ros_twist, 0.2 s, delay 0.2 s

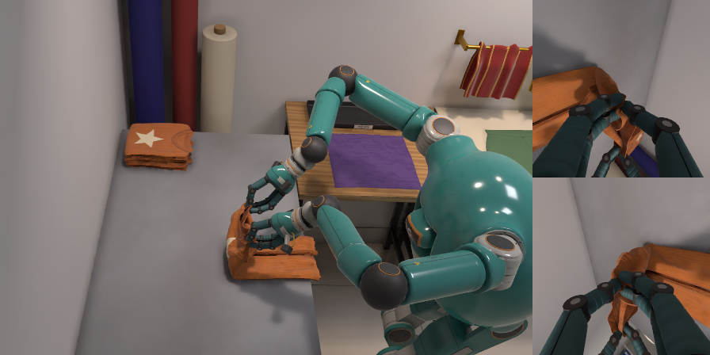R 604 -101 152, 68 23 -69, -71 -2 -70, 0, tips 0 -8 146, 12 5 147, -12 5 147. L 603 28 153, 70 -20 -69, 70 0 71, 0, tips 0 8 146, 12 -5 147, -12 -5 147. Base. Camera 721 1104 1290, -9 -76 -65, -100 5 9

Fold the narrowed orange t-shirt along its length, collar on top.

right_twist: {linear: {x: 0.000, y: 0.000, z: 0.000}, angular: {x: 0.00, y: 0.00, z: 0.00}}
right_gripper: {position: 0.001}
right_thumb: {thumb_x: 0.000, thumb_y: 0.000, thumb_z: 0.000}
right_index: {index_x: 0.000, index_y: 0.000, index_z: 0.000}
right_middle: {middle_x: 0.000, middle_y: 0.000, middle_z: 0.000}
left_twist: {linear: {x: 0.000, y: 0.000, z: 0.000}, angular: {x: 0.00, y: 0.00, z: 0.00}}
left_gripper: {position: 0.000}
left_thumb: {thumb_x: 0.000, thumb_y: 0.000, thumb_z: 0.000}
left_index: {index_x: 0.000, index_y: 0.000, index_z: 0.000}
left_middle: {middle_x: 0.000, middle_y: 0.000, middle_z: 0.000}
cmd_vel: {linear: {x: -0.183, y: -0.010}, angular: {z: 0.00}}
